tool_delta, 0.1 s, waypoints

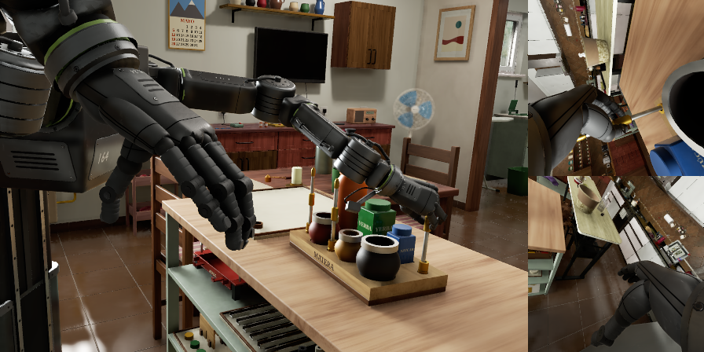R -64 113 335, 2 100 1, 96 -1 -30, 81, tips 13 -17 100, 18 95 101, 3 95 102, -10 96 99, -24 93 82. L 342 277 891, 54 65 54, -71 1 70, 10, tips 14 -27 104, 20 -49 106, 5 -49 105, -8 -36 47, -18 -35 43. Base. Camera 426, 1 21 98, 100 -4 0

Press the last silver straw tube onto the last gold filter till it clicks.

R500500500500500500499t500500500i500500499m500501500r500499500l500500500 L506500505500500500490t502487496i499507498m500506498r500501500l500500500 B500500500
